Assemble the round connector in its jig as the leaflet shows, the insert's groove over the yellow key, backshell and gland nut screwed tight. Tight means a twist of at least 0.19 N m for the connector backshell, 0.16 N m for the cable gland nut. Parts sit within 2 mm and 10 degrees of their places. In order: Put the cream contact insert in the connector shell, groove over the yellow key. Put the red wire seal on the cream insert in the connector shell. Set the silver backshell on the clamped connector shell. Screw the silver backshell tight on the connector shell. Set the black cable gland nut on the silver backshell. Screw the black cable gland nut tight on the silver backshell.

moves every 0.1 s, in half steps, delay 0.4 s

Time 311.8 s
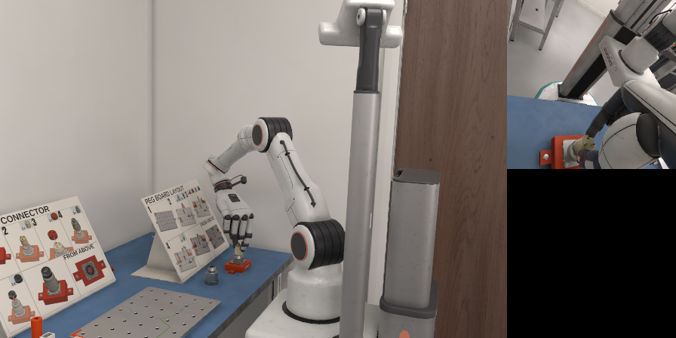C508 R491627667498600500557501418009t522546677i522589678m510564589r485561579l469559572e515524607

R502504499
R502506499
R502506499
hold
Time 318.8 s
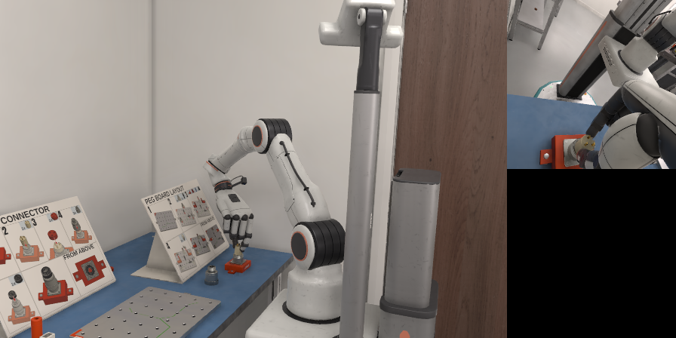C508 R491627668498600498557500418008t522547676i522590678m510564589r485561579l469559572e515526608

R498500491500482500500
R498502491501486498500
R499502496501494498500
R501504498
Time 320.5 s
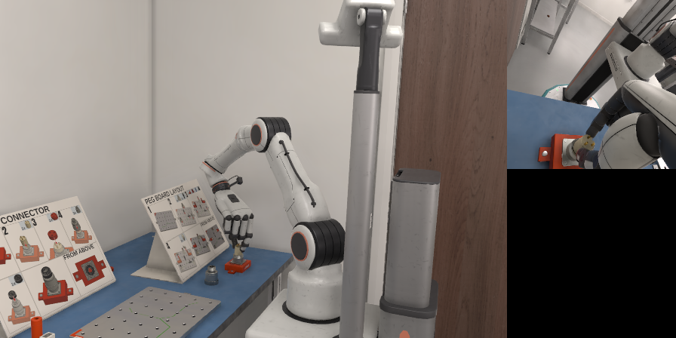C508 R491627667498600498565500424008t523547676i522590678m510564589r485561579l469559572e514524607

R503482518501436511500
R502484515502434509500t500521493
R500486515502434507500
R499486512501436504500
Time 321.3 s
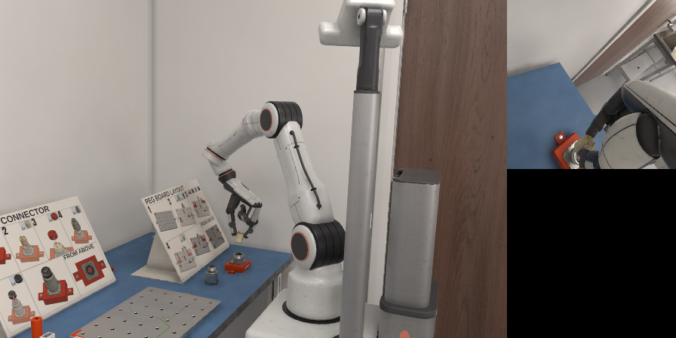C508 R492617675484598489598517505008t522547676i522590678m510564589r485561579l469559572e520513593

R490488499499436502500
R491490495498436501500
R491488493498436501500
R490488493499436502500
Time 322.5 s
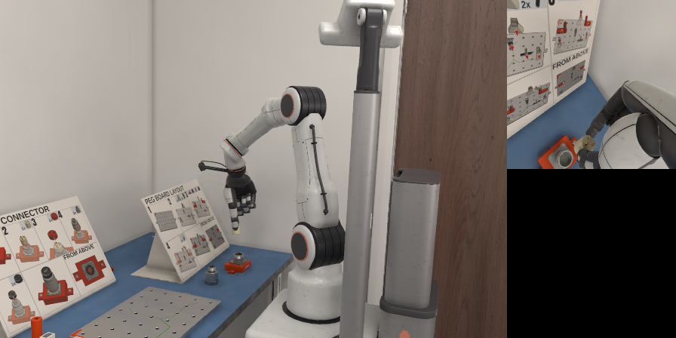C508 R488610674510597477494524597008t522547676i522590678m510564589r485561579l469559572e534502572

R507500496499454504500
R506504493498456506500
R505506491496454505500
R502508486496452505500
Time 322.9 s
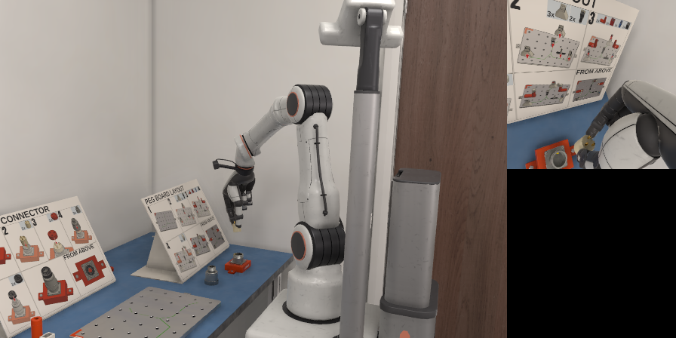C508 R489609675514597482461522589008t522547676i522590678m510564589r485561579l469559572e536501571

R500508485496452507500
R500510485498452508500i504475491
R499512487497450510500
R500512485497448510500
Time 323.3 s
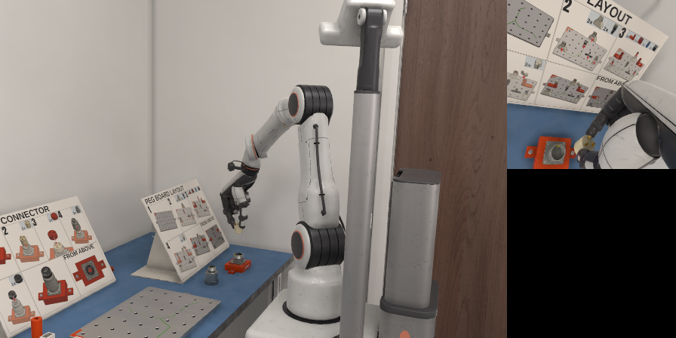C508 R490610673518598487428522566008t522547676i522590678m510564589r485561579l469559572e538502573

R502512486499448512500
R504514485500446515500
R506516485499446516500
R509516484499446518500
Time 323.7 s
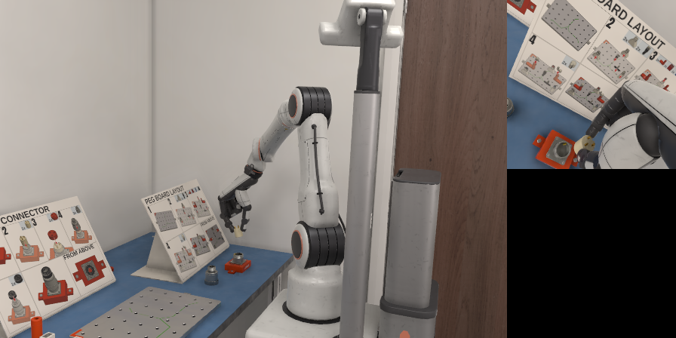C508 R490612671516598493409518538009t522547676i522589678m510564589r485561579l469559572e538503576

R509516484497450518500
R507510490497470512500
R502502494496490505500
hold
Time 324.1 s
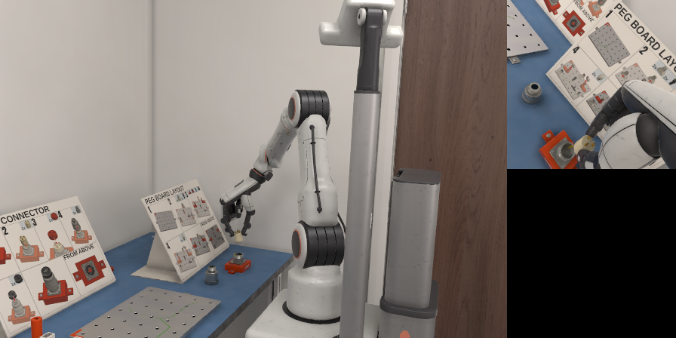C508 R490616668505600501401505491009t522546676i522589678m510564589r485561579l469559572e538505585

hold
R502520499498506499500
R502538499498510499500
R502540499500508500500
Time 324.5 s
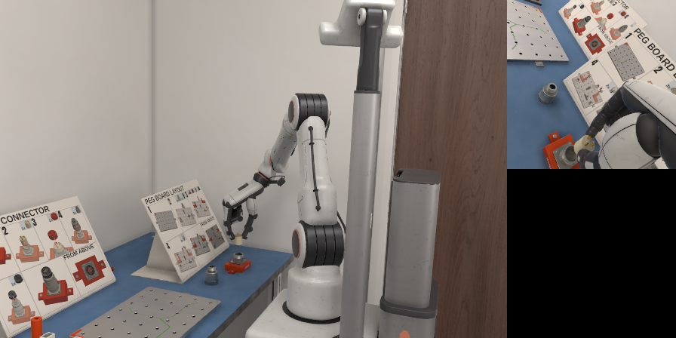C508 R491617667499600500403499477009t522546676i522589678m510564589r485561579l469559572e538507588

R501528498
R501514498
hold
hold
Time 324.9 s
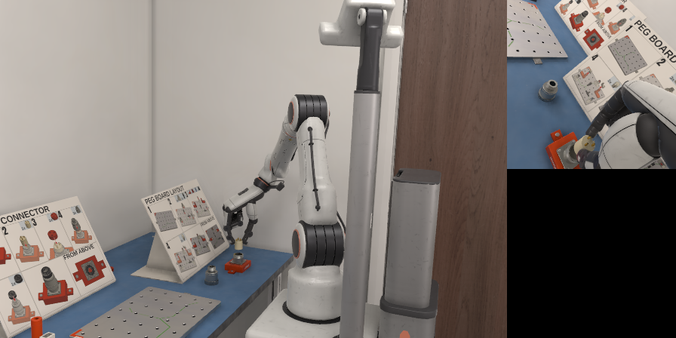C508 R491623667500600499402499482009t522546676i522589678m510564589r485561579l469559572e538508590

hold
hold
R502500501500502500500
R501502502
R500502500
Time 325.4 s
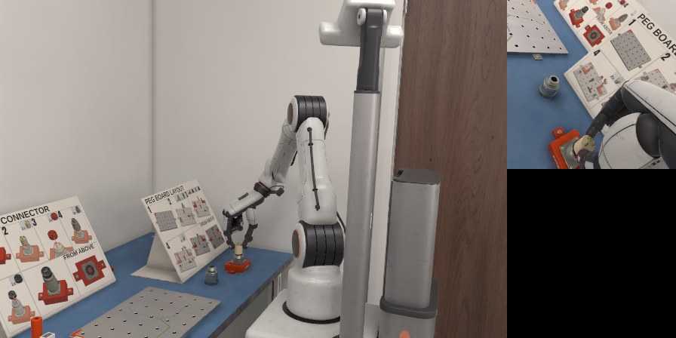C508 R491626667499600499402499482009t522546676i522589678m510564589r485561579l469559572e538508591

R501502498
R501502498
R501502498
hold
R501502498
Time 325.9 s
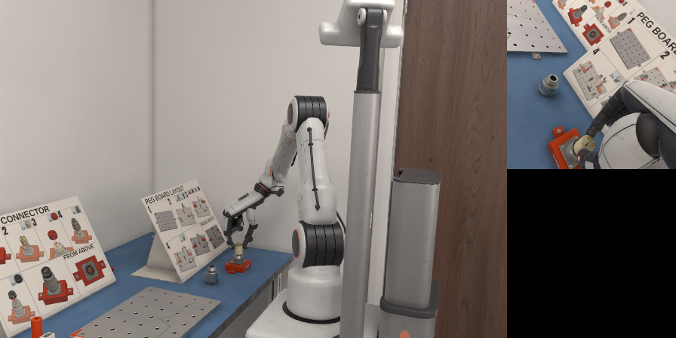C508 R491626667499600499401499483009t522546676i522589678m510564589r485561579l469559572e538509592

R501504498
R501498498
hold
hold
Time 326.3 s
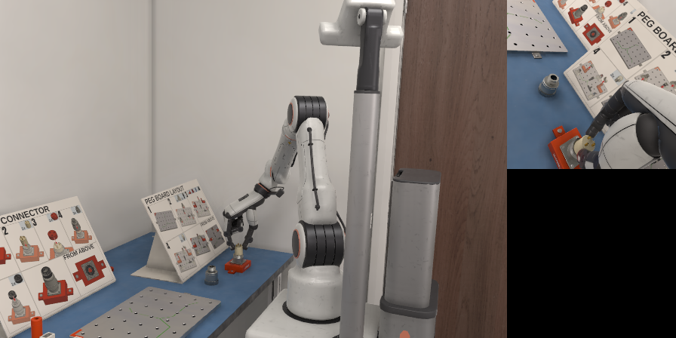C508 R491627667499600499401499483009t521547676i522589678m510564589r485561579l469559572e538509592

hold
hold
hold
hold
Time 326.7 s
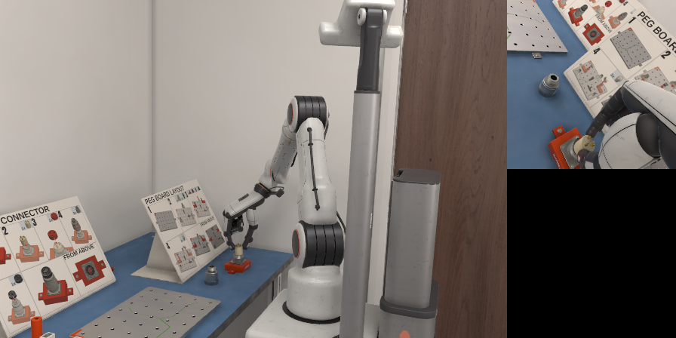C508 R491627667500600499401499483009t521547676i522589678m510564589r485561579l469559572e538509592

hold
R498498499
hold
R499500498
R501502498
R501502498
R501502498
R501502498
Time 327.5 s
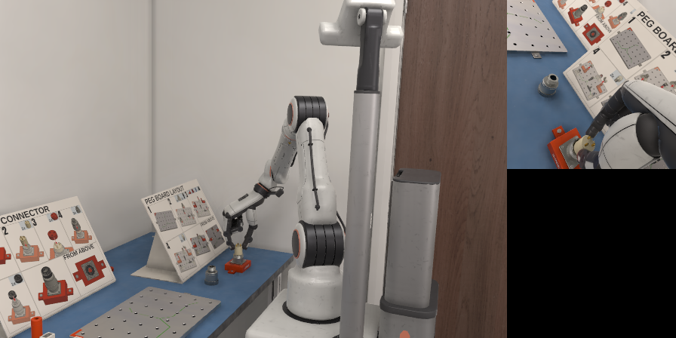C508 R491627667500600499401499483009t521546676i522589678m510564589r485561579l469559572e538509592

R501506498
R501508498
R501510498
R501510498
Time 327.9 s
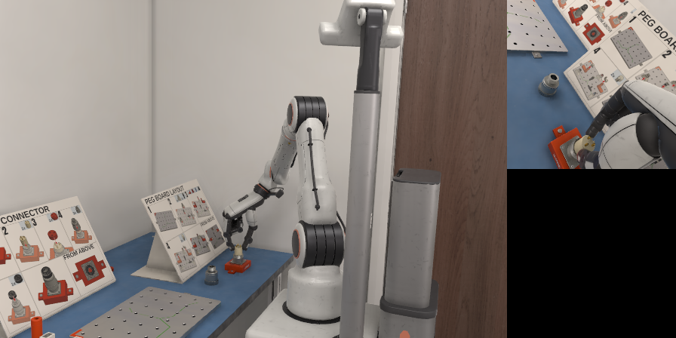C508 R491628667499600499401499483009t521546676i522589678m510564589r485561579l469559572e538509592

R501510498
R500508500
R501506498
R501502498
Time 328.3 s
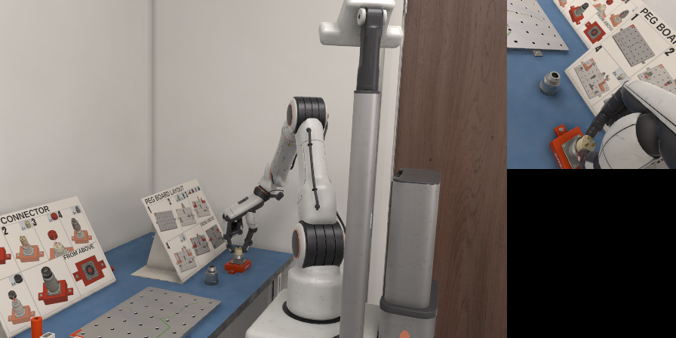C508 R491630667499600499401499483009t521546676i522589678m510564589r485561579l469559572e538509593

R501502498
R501504498
R501498498
hold
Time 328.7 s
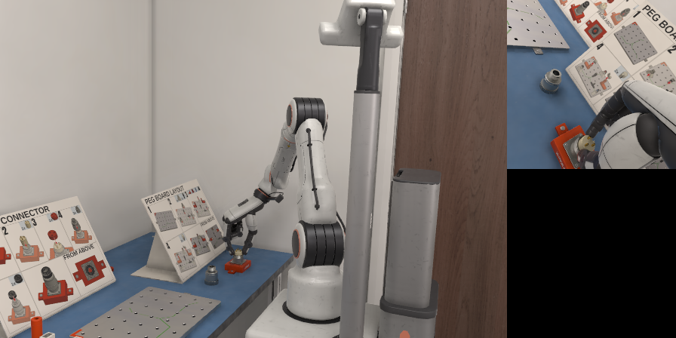C508 R491631667499600499401499483009t521546676i522589678m510564589r485561579l469559572e538510594

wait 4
R501500498t502519494i504478492
R501502498t501509498i502490497
Rt500499500i500501500
R501498498
Rt500499500i499502500
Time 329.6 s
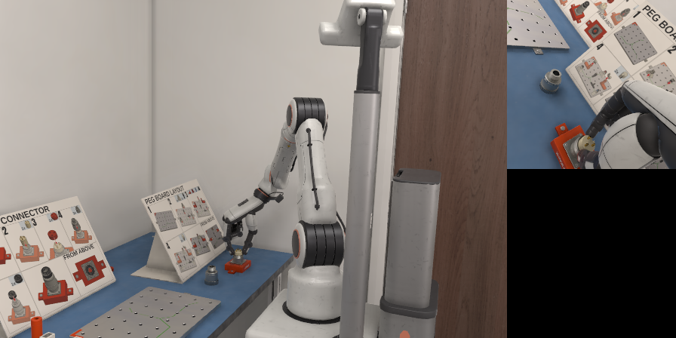C508 R491631667499600499401499483009t521546676i522589677m510564589r485561579l469559572e538510594

R501494498t500499500i500502500
R499478498501500498500t500497500i500503500
R493458494499502496500t500489500i500509500m500498507r500498506l501498505
R483442479496504486500t501489500m500499506r500498505l500498505
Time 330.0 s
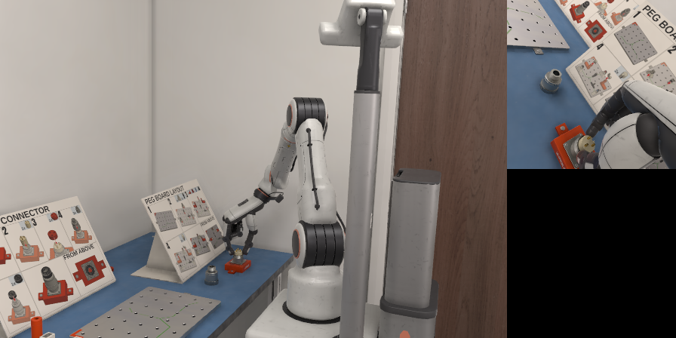C508 R491631667499600499401499483012t521544676i522591678m510564589r485561579l469559572e538510594

R472438461494506477500m499498511r500497509l501497508
R460452449496510470500t500497500m499500509r500500506
R455468446497514466500i500501500m500500508r500500505l500500504
R451478445504516466500m500500503r500500503l501500503
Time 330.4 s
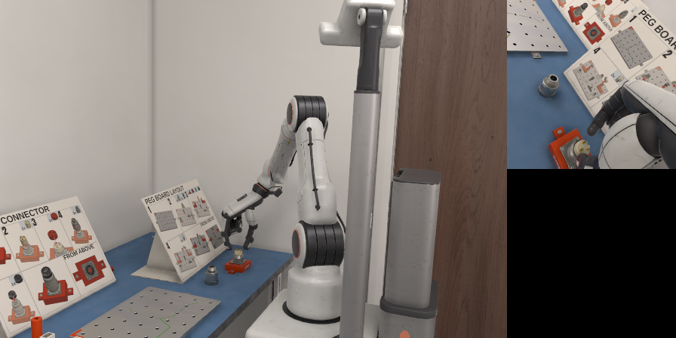C508 R490625666502600499401502484022t521537676i522598678m510562593r486559583l469558575e538508591

R451484446509516469500m500500502r500499504
R449484446513514475500r500499502l501500502
R447486445517512476500r500499502
R444486440523510479500l500500501
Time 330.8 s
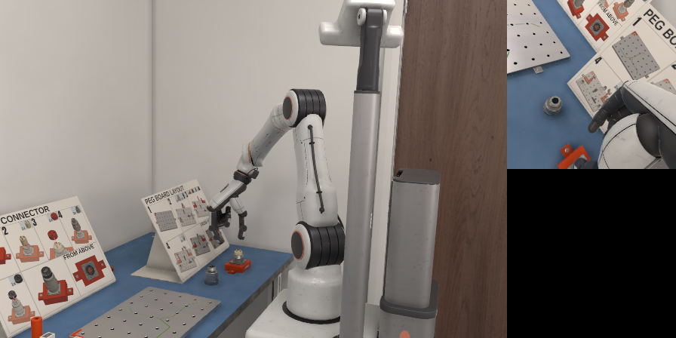C508 R483616655526597495403525493029t521532676i522602678m509561604r486558590l469556582e534504580

R439486435527508485500
R441486431530502490500
R439490429531500492500
R435492429532502497500
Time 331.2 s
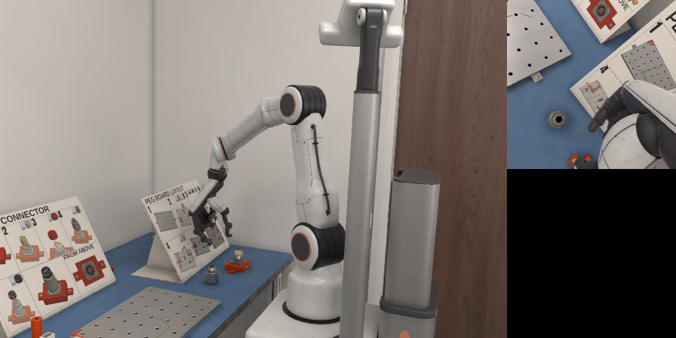C508 R473613643545589502411545507029t521531676i522602678m509561605r486557594l470556584e532502570

R436496438529502500500
R436500447527506506500
R430504453526510510500
R427506463526514512500
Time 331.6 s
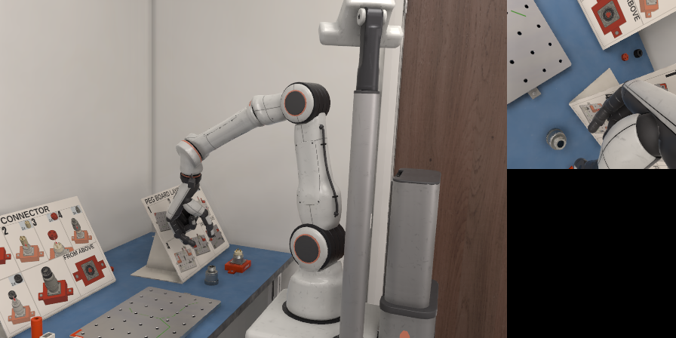C508 R460610629553582521416549521029t521531676i522602678m509561605r486557594l470555585e533500561

R427510471527518514500
R423514480529520516500
R421518494529524521500
R417524514532530526500
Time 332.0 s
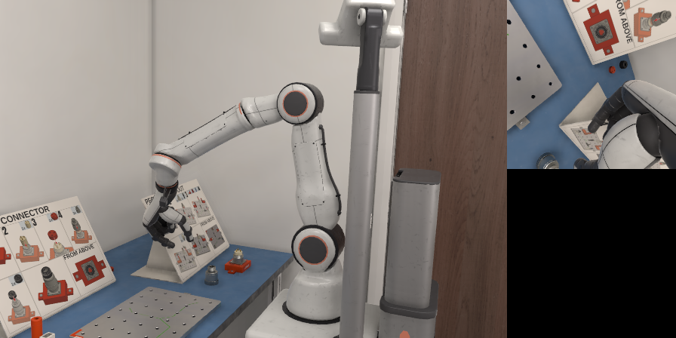C508 R443610618552577537416538539029t521531676i522602678m509561605r486557594l470555585e527501558

R412530531535534531500
R411534550525536536500
R414536567511536543500
R426534585496536545500
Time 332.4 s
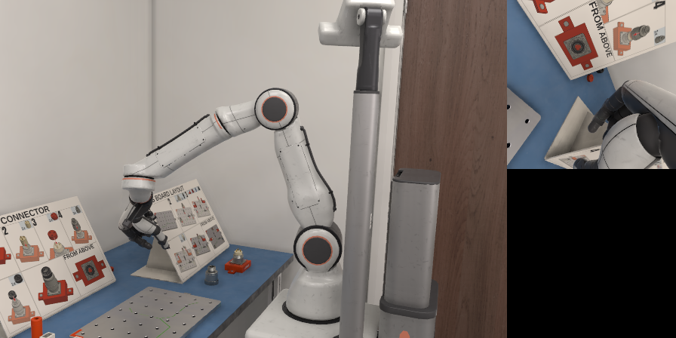C508 R427614616549576543421518558029t521531676i522602678m509561605r486557594l470555585e515504558

R443530592484532543500
R458524584480528542500
R470522570480524540500
R478520554483518539500
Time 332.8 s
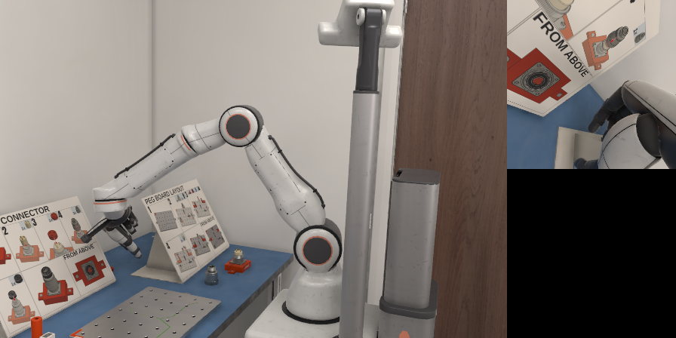C508 R406622627539582541440489579029t521532676i522602678m509561605r486557594l470555585e494515561

R484518543483518537500
R487516538484518535500
R488516534484518535500
R492514529482518532500
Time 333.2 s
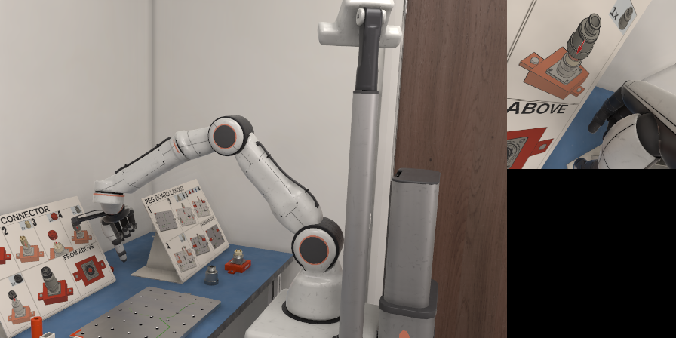C508 R395629642520596521462488592029t521532676i522602678m509561605r486557594l470555585e487523571

R494510521484516529500
R498504514491510518500
hold
R502496501
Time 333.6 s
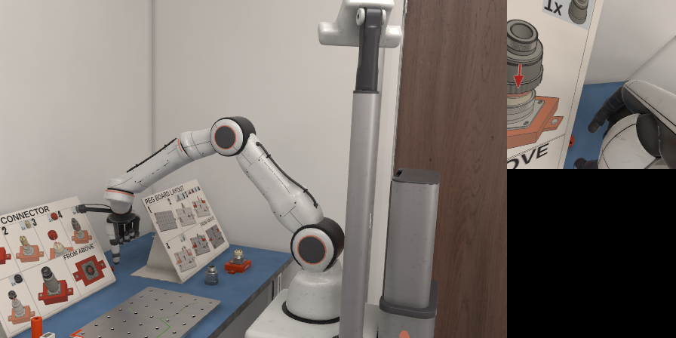C508 R389633649494600505480494598029t521532676i522602678m509561605r486557594l470555585e489524578

hold
hold
hold
hold
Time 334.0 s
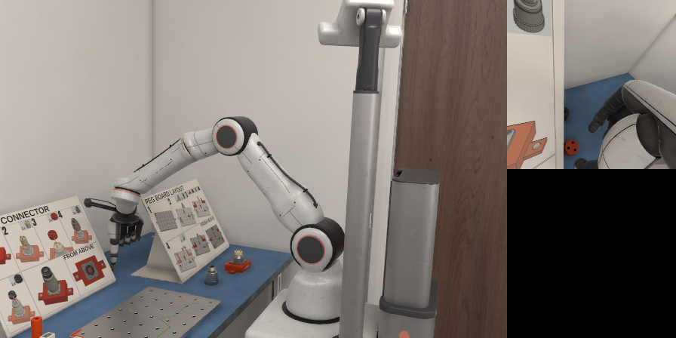C508 R388634651486599501484497599029t521532676i522602678m509561605r486557594l470555585e489524579

R504500501
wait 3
R496512501498496506500t500504500i500496500
R487526501499490512500
R487532501499490512500t500504500i500496500
R489528501499492512500t500503500i499496500
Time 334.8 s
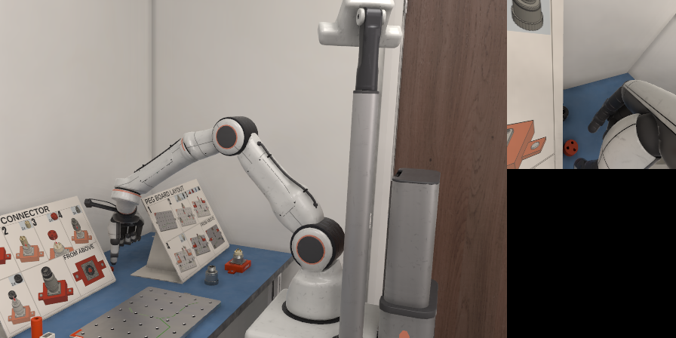C508 R388634651487599501484497599029t521532676i522602678m509561605r486557594l470555585e489524579

R494522500t500503500i499496500
R496518499t500503500i500496500
Rt500503500i500495500
Rt500503500i500495500
